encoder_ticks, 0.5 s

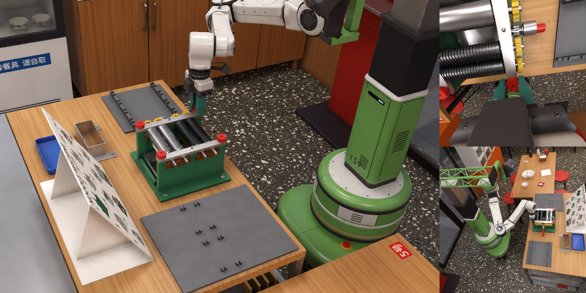R joints 74 75 -97 139 74 -97 62, 695 -75 973, 0 0 -100, 6 -100 0, 27. Torso joints 469. Base. Camera 1356 1221 1953, -40 -68 -61, -89 46 6
2885,2900,942,3631,2895,946,2756,27,469,0,0,2048

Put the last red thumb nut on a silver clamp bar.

2887,2879,950,3632,2886,926,3475,20,469,0,0,2048
